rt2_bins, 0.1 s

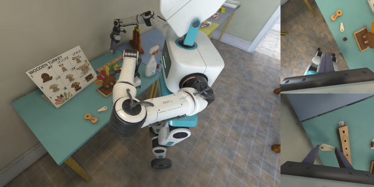R 508 -610 63, 23 14 -96, -42 91 3, 67. L 317 84 224, 0 0 -100, 50 -87 0, 0. Base. Camera 306 578 820, -6 -65 -75, -100 1 7

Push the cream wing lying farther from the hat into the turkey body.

0 128 146 139 129 129 148 140 128 128 128 128 128 128 254 128 128 128
